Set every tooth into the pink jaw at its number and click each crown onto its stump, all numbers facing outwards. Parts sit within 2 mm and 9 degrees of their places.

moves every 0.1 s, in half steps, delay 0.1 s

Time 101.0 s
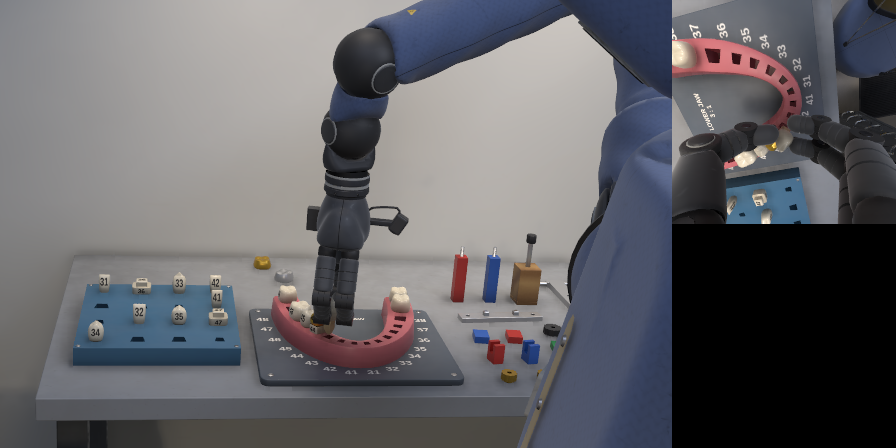C517 R510634583500600500487500401010t500482659i515513659m485518661e603501608

R497510500
R499510498
R499510498
R496510498
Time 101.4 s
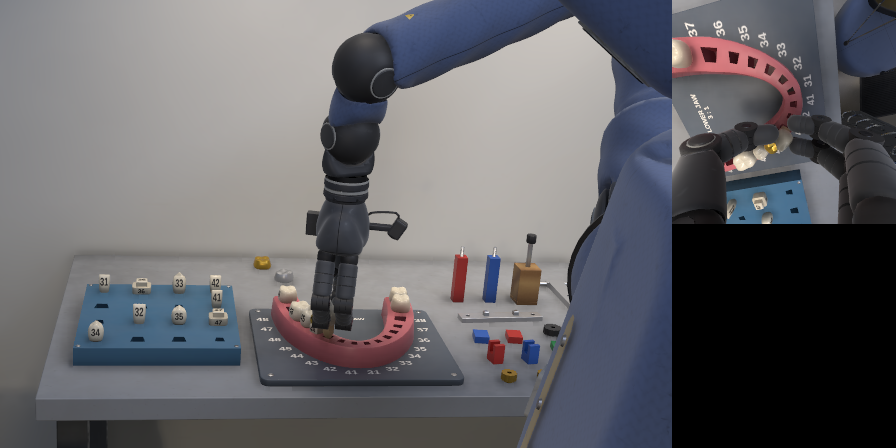C517 R510636583500600500487500401010t500482659i515513659m485518660e603503609

R496510498
R496510498
R496510498
R496510498
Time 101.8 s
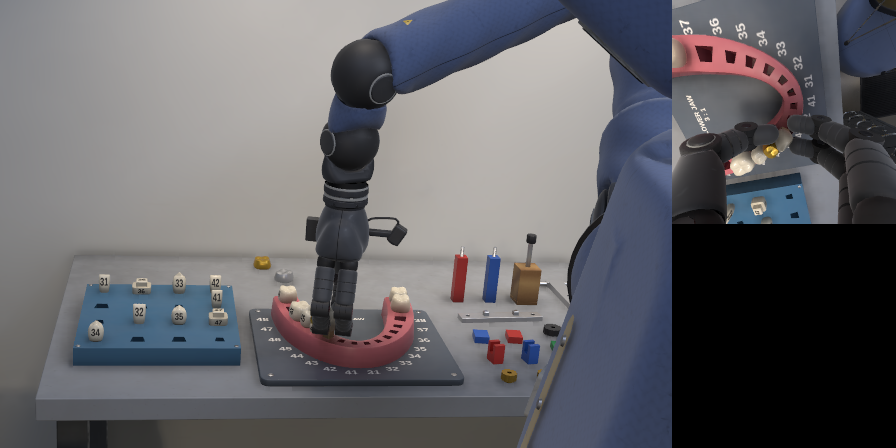C517 R510638583500600500487500401010t500482659i515513659m485517660e602504610

R497510497
R497510497
R496510498
hold
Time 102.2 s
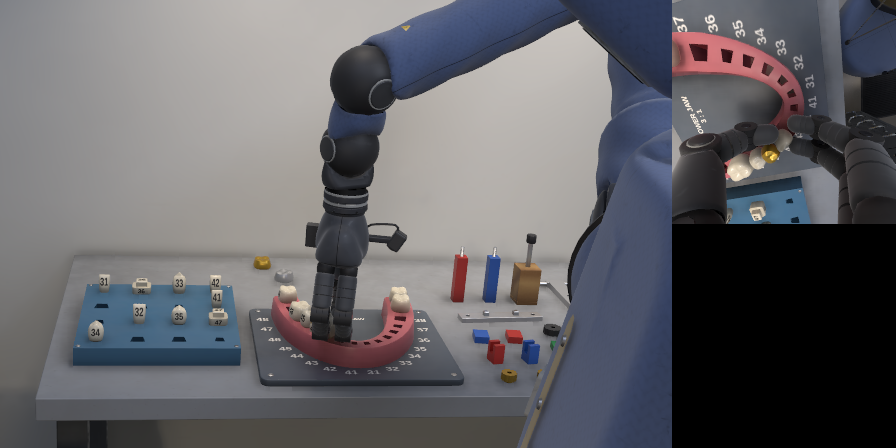C517 R510640583500600500487500401010t500482659i515513659m485517660e601505611

hold
hold
Rt500502499m500497498
R496498498t500501499m500499499
R496496498t500499500m500501500
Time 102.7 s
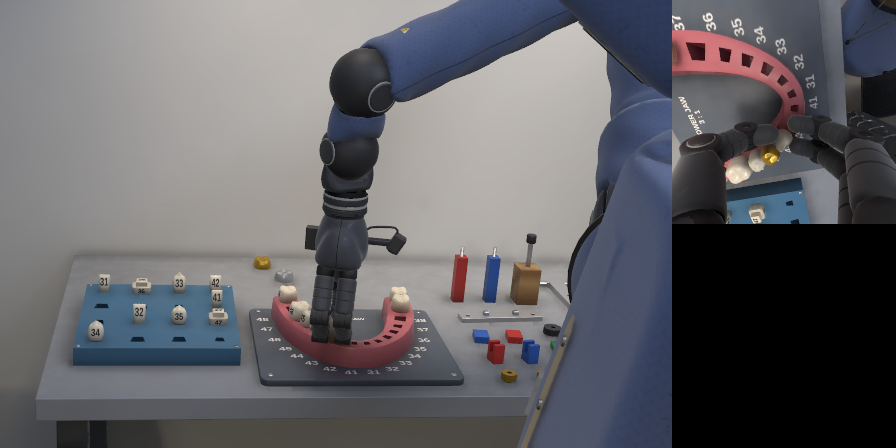C517 R510640583500600500487500401011t500482659i515513659m485517660e601505611

R497490500i500501500
R499476498t500498500i500503500m500502500
R494460502500498500500t500497500i500504500m500503500
R478454518500492500500i500505500m500502500
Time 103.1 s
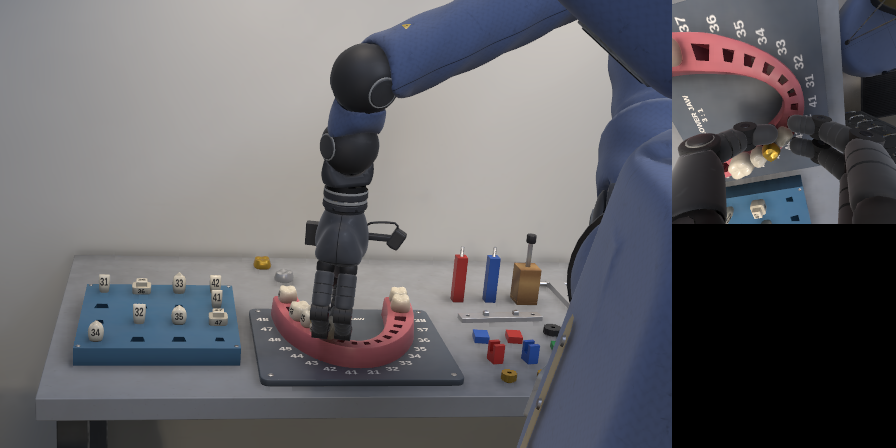C517 R510637583500600500487500401014t500480659i515514659m485519660e603503609

R459462538502484499500i500504501
R438480563502472499500i500503501
R420492579502464499500
R410498590500460500500
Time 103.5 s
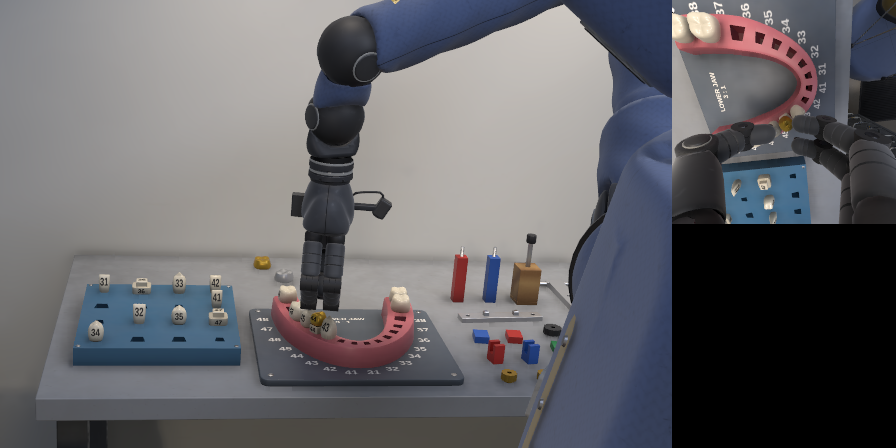C517 R500630593500600500503500400019t500478659i515519660m485520660e594498607

R406500593500460500500i500501500
R407500598501458502500
R409498594503458503500
R417500585504458502500
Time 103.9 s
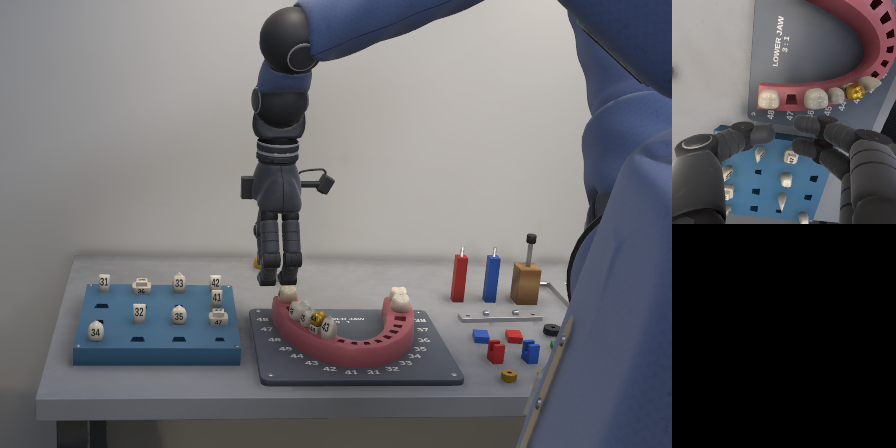C517 R481630613501600499532499405019t500478659i515520660m485520660e576494605

R428504573504460502500
R441514558503464503500
R457524542501470502500
R476528522501482502500
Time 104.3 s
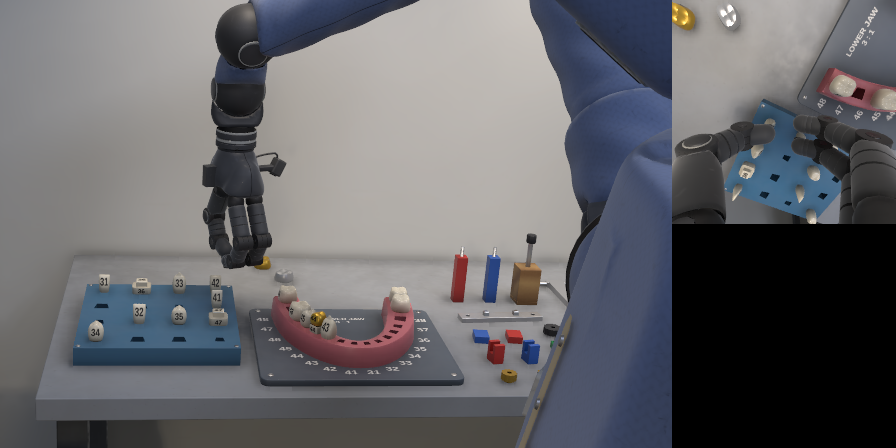C517 R467632627501600500556499417019t500478659i515520660m485520660e561494603

R488524507501492502500
R496514501
R497506500
hold
